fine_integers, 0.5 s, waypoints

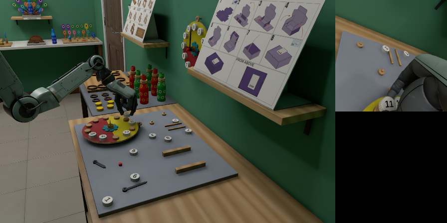R 588 -199 84, 0 -1 -100, 37 -93 1, 14, tips 20 33 149, 21 78 150, 8 54 76, -14 52 68. Base. Camera -303 -932 610, 79 45 -42, 51 -86 2
58813,-19920,8380,30768,5954,50,1388,1965,3319,14869,2074,7818,15017,817,5415,7561,-1361,5158,6783,0,0,0

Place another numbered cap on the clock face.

58696,-19332,7235,30819,5876,-22,0,2067,4659,14557,2265,6520,14723,816,5340,7624,-1356,5079,6833,0,1,0
